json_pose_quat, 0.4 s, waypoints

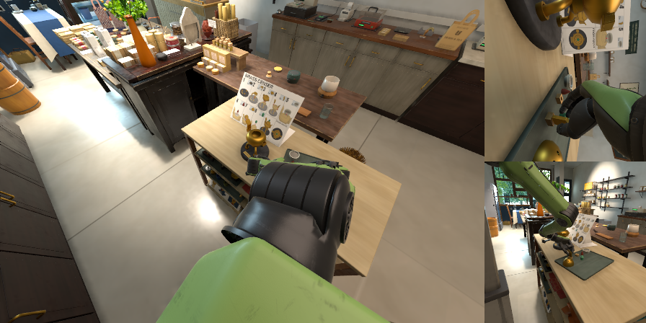R 133 -542 47, -71 -13 -70, 15 -99 4, 20, tips 15 29 125, 24 64 126, 6 64 125, -10 40 66. Base. Head -58 54. Camera 88 -62 749, 31 -50 -81, -85 -53 0
{"arm": {"position": [0.133, -0.542, 0.047], "rotation": [0.045, 0.919, 0.060, -0.388], "gripper": 0.020, "thumb": [0.015, 0.029, 0.125], "index": [0.024, 0.064, 0.126], "middle": [0.006, 0.064, 0.125], "ring": [-0.010, 0.040, 0.066]}, "base": [0.000, 0.000, 0.000], "head": [-1.012, 0.942]}

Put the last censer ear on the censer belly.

{"arm": {"position": [0.127, -0.544, 0.042], "rotation": [0.044, 0.919, 0.061, -0.387], "gripper": 0.018, "thumb": [0.015, 0.032, 0.125], "index": [0.024, 0.061, 0.126], "middle": [0.006, 0.062, 0.125], "ring": [-0.010, 0.040, 0.065]}, "head": [-1.009, 0.942]}
